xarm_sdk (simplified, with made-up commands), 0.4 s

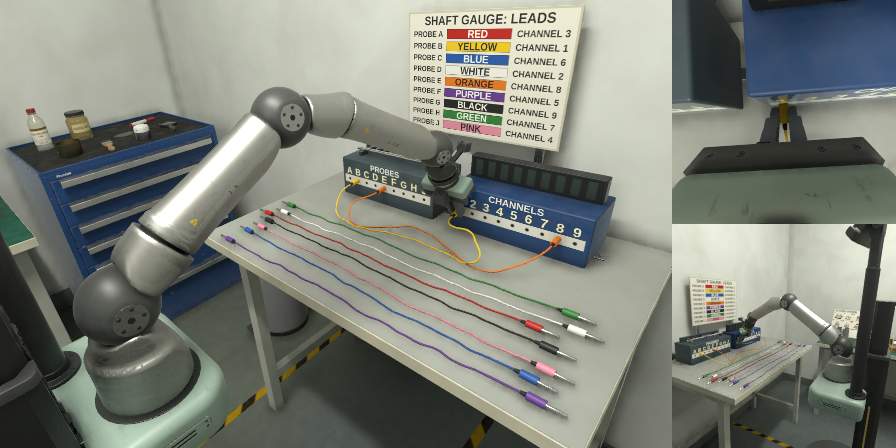R 797 -122 62, 50 0 -87, 1 -100 0, 12. Base. Camera -68 -597 557, 60 64 -47, 70 -71 -7
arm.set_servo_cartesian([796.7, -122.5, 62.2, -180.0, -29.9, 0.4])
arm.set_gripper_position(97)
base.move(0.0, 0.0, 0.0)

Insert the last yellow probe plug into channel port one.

arm.set_servo_cartesian([794.4, -122.9, 63.1, -180.0, -30.1, 0.4])
arm.set_gripper_position(174)
base.move(-0.3, 0.0, 0.0)
